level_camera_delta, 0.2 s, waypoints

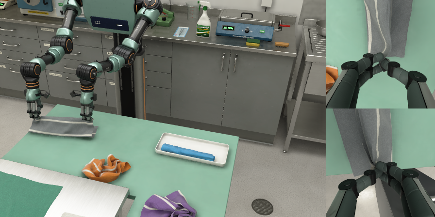R -607 959 1386, -1 98 -21, -22 -20 -95, 0, tips 0 -5 145, 12 0 145, -12 3 147. L -345 940 1346, -6 99 -11, 22 12 97, 0, tips 0 9 144, 12 -2 145, -12 -2 144. Base. Camera 1884, 1 55 84, 100 -1 0

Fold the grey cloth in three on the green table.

R500501502500500500500t500525485i500485491m500479488 L500502502500500500501t500479488i500518491m500514493
